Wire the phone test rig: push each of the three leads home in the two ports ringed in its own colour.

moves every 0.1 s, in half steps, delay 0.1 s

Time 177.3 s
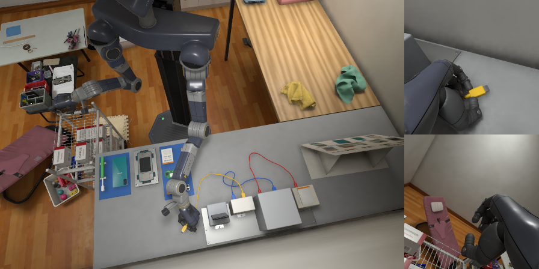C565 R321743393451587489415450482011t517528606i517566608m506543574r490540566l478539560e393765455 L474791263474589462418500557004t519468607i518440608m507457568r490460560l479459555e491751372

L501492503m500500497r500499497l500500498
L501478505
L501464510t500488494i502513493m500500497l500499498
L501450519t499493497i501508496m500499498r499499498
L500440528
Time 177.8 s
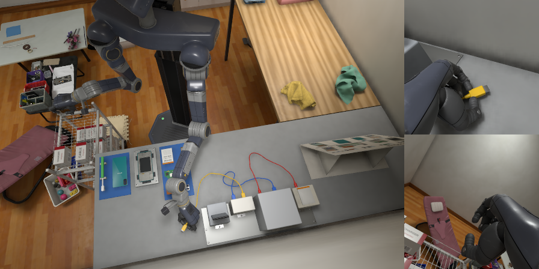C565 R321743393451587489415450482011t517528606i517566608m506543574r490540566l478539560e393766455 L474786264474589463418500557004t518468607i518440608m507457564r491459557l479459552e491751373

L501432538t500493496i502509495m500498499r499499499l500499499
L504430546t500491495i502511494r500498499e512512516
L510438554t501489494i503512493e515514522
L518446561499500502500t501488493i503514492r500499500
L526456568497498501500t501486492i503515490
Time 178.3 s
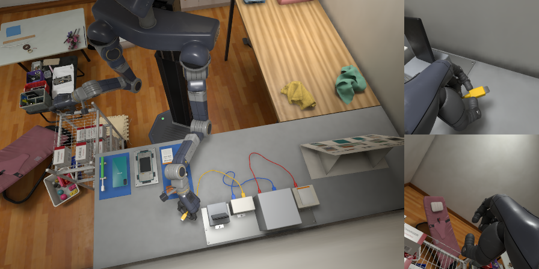C565 R321743393451587489415450482011t517528606i517566608m506543574r490540566l478539560e393766455 L476768276474589462418500557005t518468606i519440609m507455562r490457555l478458551e494754377

L534466573497496501500t501485492i501517489
L540474576499494502500
L544478576499492502500t502485492
L543484573499488502500
L544492569499484502500
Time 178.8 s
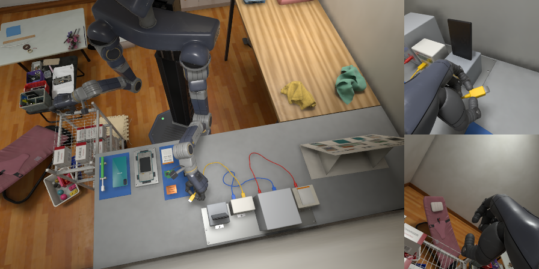C565 R321743393451587489415450482011t517528606i517566608m506543574r490540566l478539560e393766455 L486760295475587459415500552005t518468607i519440609m507455562r490457556l478458551e495761391

L542500559500478500500
L541506549501472498500
L539514536501468498500
L537522524501464498500t501486492i503515490
L536530514503462499500t501487493i502514491
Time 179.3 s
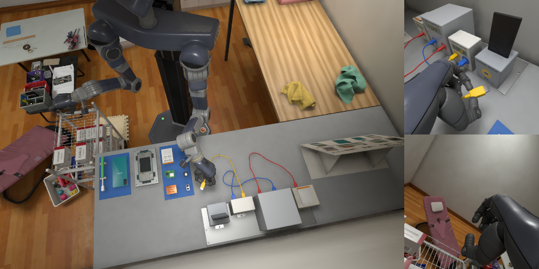C565 R321743393451587489415450482011t517528606i517566608m506543574r490540566l478539560e393766455 L497762308486587454405500530005t518468607i519440609m507455562r490457556l478458551e494764401

L534534506502462501500t500492496i502510494
L532540493502462501500t500494497i501509495
L530546485503464499500
L524542482503470499500
L518536480500476500500e507492472
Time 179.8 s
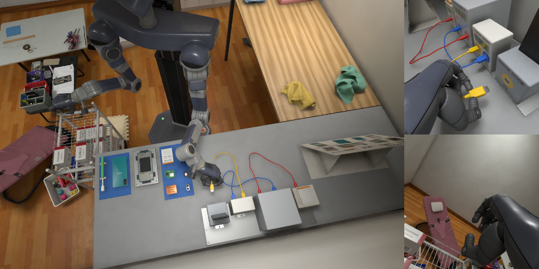C565 R321743393451587489415450482011t517528606i517566608m506543574r490540566l478539560e393766455 L507773307502588453400500495005t518468607i518440608m507455562r490457556l478458551e493763399

L512526484500484500500
L508516491500490500500
L504506498500494500500
hold
hold
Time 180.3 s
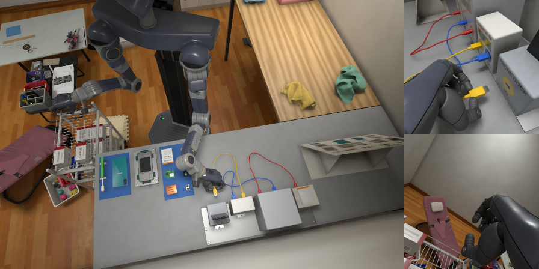C565 R321743393451587489415450482011t517528606i517566608m506543574r490540566l478539560e393766455 L509778304508589454401500483005t518468607i518441608m507455562r490457556l478458551e494762394

hold
L500500500
hold
L498498496501502498500
L496498486500504496500
L496500479499504495500
L496500479499502495500
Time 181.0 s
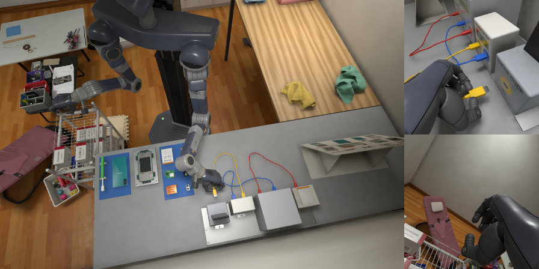C565 R321743393451587489415450482011t517528606i517566608m506543574r490540566l478539560e393766455 L509778302508589454401502485005t518468607i518441608m507455562r490457556l478458551e494762393

L498498480499502497500
L500498479
L503498483
L503500488
L502498492
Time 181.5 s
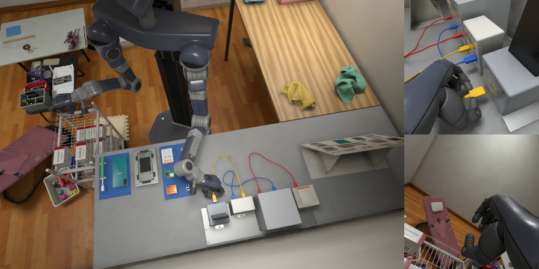C565 R321743393451587489415450482011t517528606i517566608m506543574r490540566l478539560e393766455 L509778296510588454401504486005t518468607i518441608m507455562r490457556l478458551e494760388

L503498495
L502498497
L502498497
L500498496
L501498494t501492495i502510494
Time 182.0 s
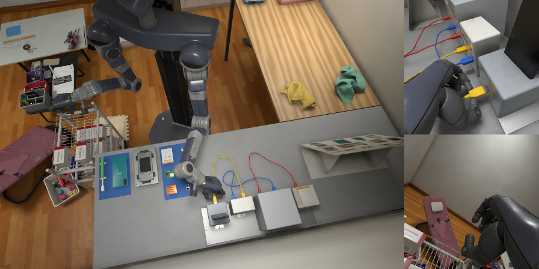C565 R321743393451587489415450482011t517528606i517566608m506543574r490540566l478539560e393766455 L509778294510588454401504486005t518468607i518440608m507455562r490457556l478458551e494759387

L501498494t501490495i502512493
L501498494t502488494i503513492
Lt502487493i503515491
Lt502485492i503516490
Li501517489
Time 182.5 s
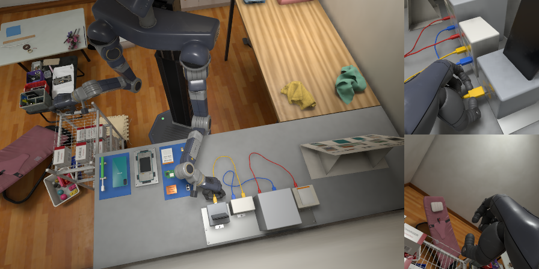C565 R321743393451587489415450482011t517528606i517566608m506543574r490540566l478539560e392766455 L509779294510588454401504486005t517468606i520440608m507455562r490457556l478458551e494759386

Li501517489
Lt503485492
L496498495t504480489i503521485
L497500494t505477486i505523482
L496500491
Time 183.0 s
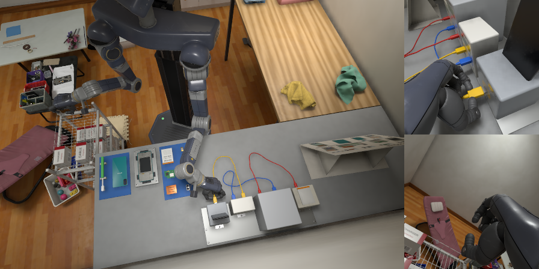C565 R321743393451587489415450482011t517528606i517566608m506543574r490540566l478539560e392766455 L509778293510588454401504486005t517468607i518440609m507455562r490457556l478458551e494759386

L497498489t504476485
L499498486
L498498483
L498498483
L499496486
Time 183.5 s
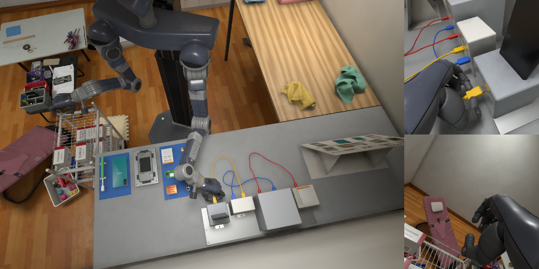C565 R321743393451587489415450482011t517528606i517566608m506543574r490540566l478539560e392766455 L509779292510588454401504486005t518468607i518440608m507455562r490457556l478458551e494758384

L498494487
L496496486
L495496488
hold
L495496493
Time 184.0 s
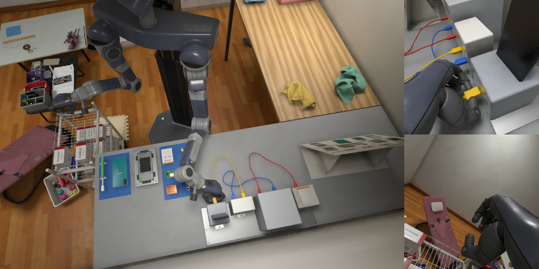C565 R321743393451587489415450482011t517528606i517566608m506543574r490540566l478539560e392766455 L509779290510588454401504485005t518467607i518440608m507455562r490457556l478458551e494757383

L496496495
L496496500
L496496502
L495496504
hold
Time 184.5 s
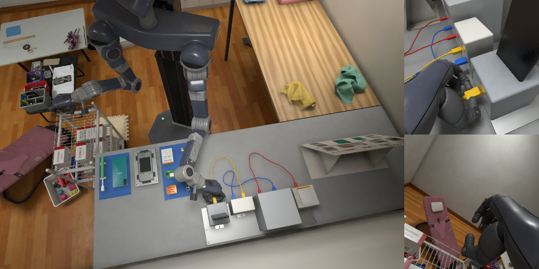C565 R321743393451587490415450482011t517528606i517566608m506543574r490540566l478539560e392766455 L509779291510588454401504486005t518467607i518440608m507455562r490457556l478458551e494758383

L495496504
hold
hold
L495496504t501485492i503515491
L494498506t500497499i500503499
L494498506t500501500i500499500
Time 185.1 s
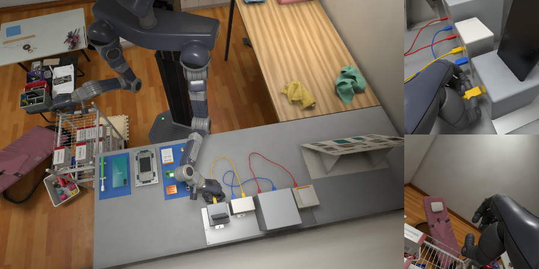C565 R321743393451587490415450482011t517528606i517566608m506543574r490540566l478539560e393766455 L509779291510588454401504486005t519467607i518440608m507455562r490457556l478458551e494758384

L495498509500500500500t500503501i499498500
L495498520501496503500t500504500i500497499
L496498530502490504500t500504500i500497499
L498500527501488505500t500502499
L500502516501488505500m500501503r500502502l500502502
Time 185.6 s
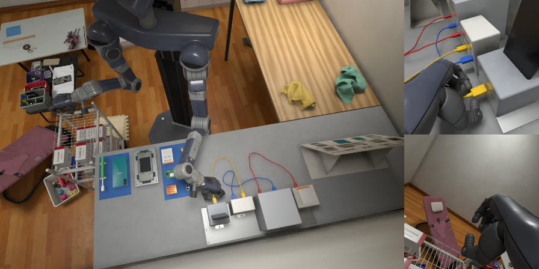C565 R321743393451587489415450482011t517528606i517566608m506543574r490540566l478539560e393766455 L508778295510589455402502483010t519471607i518437608m507455562r490457556l478458551e493759385

L500500507t499500499m500501506r500501504l500501503
Lr500503505l501502506
Lm500500506r500501506
Lt499500500m499500506l500500503
Lm499501505r500500504l500500502
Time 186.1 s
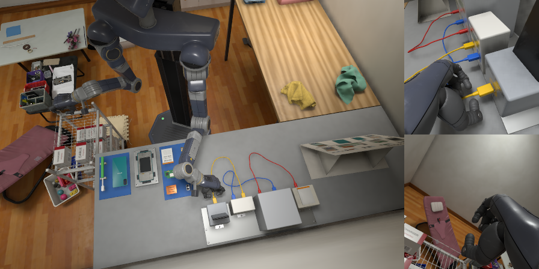C565 R321743393451587490415450482011t517528606i517566608m506543574r490540566l478539560e393766455 L508779297510589456403500478011t518472606i518435608m507456569r490460561l479460556e493759385

Lr500500502l500500502
Lr500500502
L502500501m500500501
Lr500500501l500501501
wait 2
L497498501500498500500t500495500i500505500
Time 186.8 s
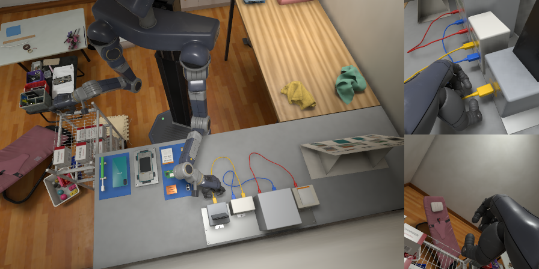C565 R321743393451587489415450482011t517528606i517566608m506543574r490540566l478539560e393766455 L508779296510589456403500478011t517472606i518435608m506457574r490460566l478461559e493759385

L496500500l501500500
L497500501499498502500i500505500
Li500505500
L500498500t500499500i501505500
Lt500498500i501505500
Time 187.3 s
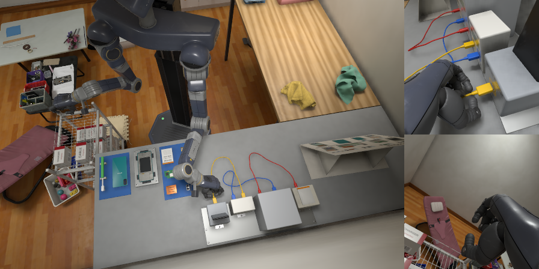C565 R321743393451587489415450482011t517528606i517566608m506543574r490540566l478539560e393766455 L508779296510589456403499476003t517466606i518441608m506457574r490460566l479461559e493758385

Lt500497500i501505500
L502498501t500497500i500505499
Lt500497500i500501499
L504498498t500499500
L503498495t501497498i501505497m500500499r500500499
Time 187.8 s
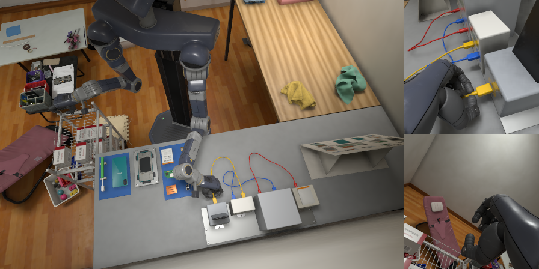C565 R321743393451587489415450482011t517528606i517566608m506543574r490540566l478539560e393766455 L508779296510589456403499476000t517464607i519445608m506457574r490460566l479461559e493758384

L502496489t502493495i502510495m500500497r500500497l500500498
L500496488t502489493i503513493
L499494486498500499500i502512493m500500497r500500497l501500497
L500498484m500500497r500500497
L500502484m500500497l501499498
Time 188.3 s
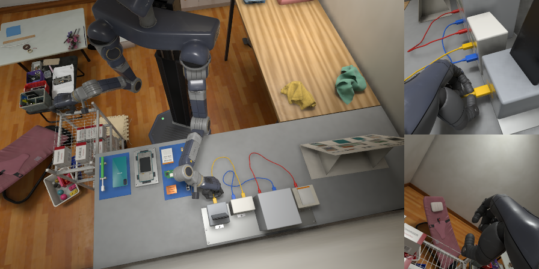C565 R321743393451587489415450482011t517528606i517566608m506543574r490540566l478539560e392766455 L509779295511589457403500475000t517463605i519447607m506457571r490460563l479461557e493757383

L498498483m500500497r500500497l500500498
L497494485m500500497l500500498
L498494487m500500497r500499497l500500498
L502496489
L501496494m500500497r500499498l500499498
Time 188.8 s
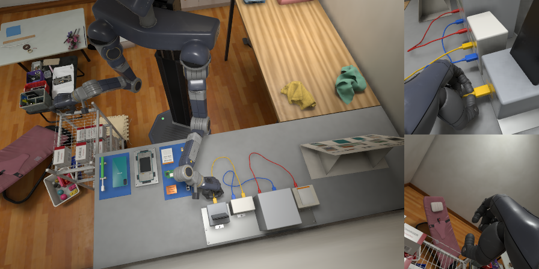C565 R321743393451587489415450482011t517528606i517566608m506543574r490540566l478539560e392766455 L509779295511589457403500475000t516462605i519447607m506456566r490460559l479460554e493757382

L499496497
Lm500499498r499499498
hold
L498496496m500499499l500499499
hold
Lr500498499
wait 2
L497496489
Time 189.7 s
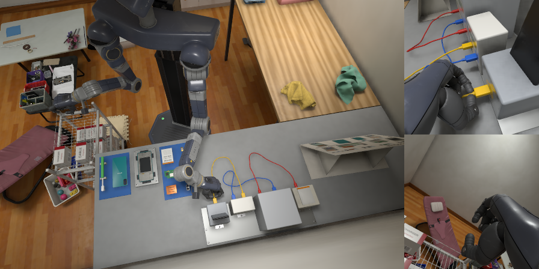C565 R321743393451587489415450482011t517528606i517566608m506543574r490540566l478539560e392766455 L509779295511589456403500475000t516462605i519447607m506455563r490457556l478459551e493758383

L497494485
L498496480
L499498478
hold
L498494480
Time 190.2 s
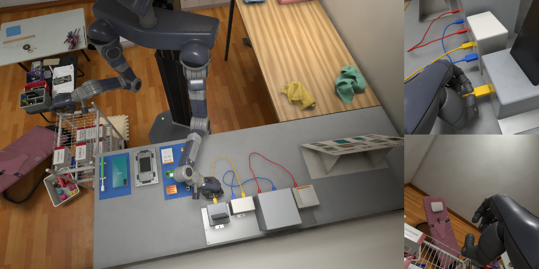C565 R321743394451587489415450483011t517528606i517566608m506543574r490540566l478539560e392766455 L509779295511589457403500475000t516462605i519447607m506455563r490457556l478459551e493757382

L498494483
L499496486
L499496490
L499496495
L498496496
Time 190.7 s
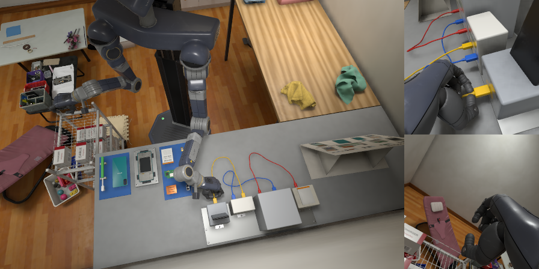C565 R321743393451587489415450482011t517528606i517566608m506543574r490540566l478539560e392766455 L509779295511589456403500475000t516462605i519447607m506455563r490457556l478459551e493757383

hold
hold
hold
R505498499498498496500t500496500i500503500 L497496498t502492496i502510495m500500501r500500501
R514496492495496493500 L497496501t501499499i500500498m500501505r500501502l500501501
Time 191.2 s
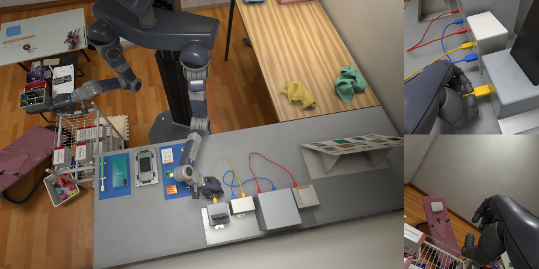C565 R321743393451587489415450482011t517528606i517566608m506543574r490540566l478539560e392766455 L509779295511589456403500475000t516462605i519447607m506455563r490457556l478459551e493758383

R524492482491494488500 Lt501509501i499488500m500501510r500502505l501502506
R536488474486492480500 Lt501512502i498484500m500500507r500503508l501502508
R549484463483490474500 L498494503t501513503i498484501m500500503r500502507
R560484456480490470500 L499488509t500509502i499493501m500500502
R568482449480488470500 L499480518501502498500t500503499m500500503r500500502
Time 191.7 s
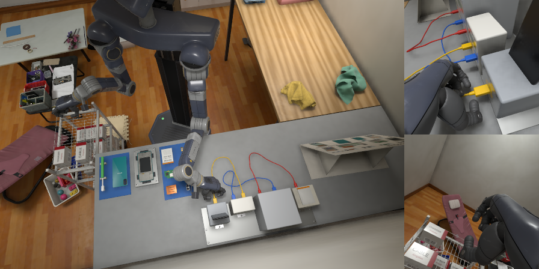C565 R331740385468592476409463481016t517525606i517569608m506544574r490540566l478539560e385766450 L508778295511589456403500476016t517474607i517430607m506456571r490460564l479461559e493758383

R573482445481488468500 L500472523504504498500i500501500r500500502
R575482442483488469500 L504462533505508496500t500499499m500500502
R577482438485488470500 L510454543508512493500e514506515
R580484437486488469500 L516448553513518489500
R579484439486490469500e496482438 L524446558515522486500
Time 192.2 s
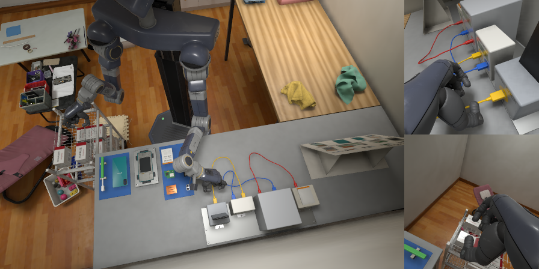C565 R353736368498591459404486476016t517525606i517569608m506544574r490540566l478539560e372762434 L510769303511591460401505484017t517475606i517431608m506456574r490460566l479461559e494759387

R579484439485490470500e522486441 L530446564517524482500
R580484437486488471500e528486447 L535446564517526482500
R580484437487488470500 L538448566515526481500
R578486436487490470500 L540452567514526480500
R578486436489490471500 L540456567513526477500
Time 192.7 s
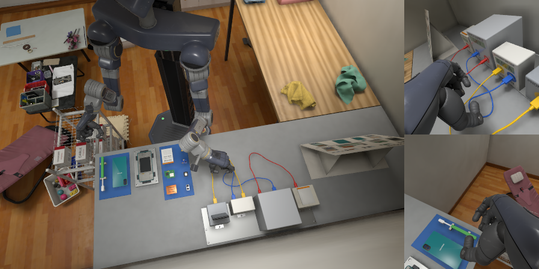C565 R376731350527582449406510466016t517525606i517569608m506544574r490540566l478539560e376758418 L519754321518594470403522509017t517475606i517431608m506456574r490460566l479461559e497763396

R579486439489488471500 L541458565513526477500
R579486439488488468500 L540464562510524478500
R579488439488490468500 L540470560508524477500
R578488441489490466500 L536478553508526477500
R577490443489488466500 L532484548507526476500
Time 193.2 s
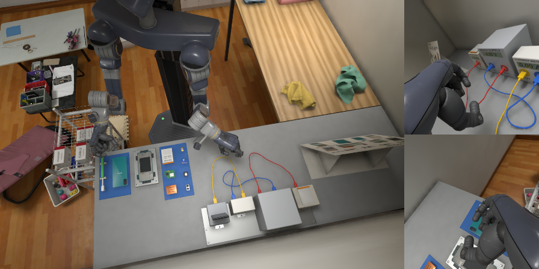C565 R399728332554565446417533455016t517525606i517569608m506544574r490540566l478539560e382754410 L530744337531591473415539535017t517475606i517431608m506456574r490460566l479461559e494766412

R576490444490488469500 L525490540505522480500
R575490449493490473500e516490484 L519494532503518483500
R570490455494494478500e513486482 L511498520501512487500
R560490463496496486500 L504500514501506491500
R544492475497498494500 L502500508
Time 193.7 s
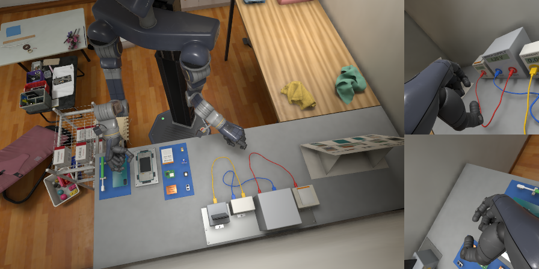C565 R420724317573545448431549446016t517525606i517569608m506544574r490540566l478539560e387751405 L536743346540587471429550550017t517475606i517431608m506456574r490460566l479461559e483765429

R529496486
R513498494
hold
hold
L499498502500502500500
